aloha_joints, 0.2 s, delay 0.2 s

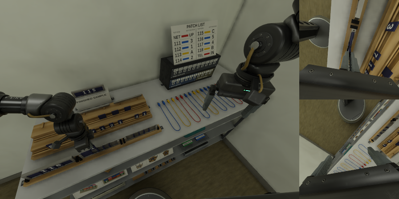R joints 142 43 -112 141 -70 35 -155, 350 -263 405, 0 0 -100, 30 95 0, 110. L joints 89 43 -113 128 -71 -15 102, 383 280 114, 0 0 -100, 94 34 0, 4. Torso joints 890. Camera 130 -5 706, 68 -4 -73, -6 -100 0
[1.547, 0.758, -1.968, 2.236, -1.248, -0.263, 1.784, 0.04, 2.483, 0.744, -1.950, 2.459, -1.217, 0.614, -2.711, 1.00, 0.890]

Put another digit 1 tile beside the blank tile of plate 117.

[1.464, 0.753, -1.980, 2.170, -1.205, -0.329, 1.717, 0.00, 2.483, 0.743, -1.950, 2.459, -1.216, 0.614, -2.711, 1.00, 0.890]
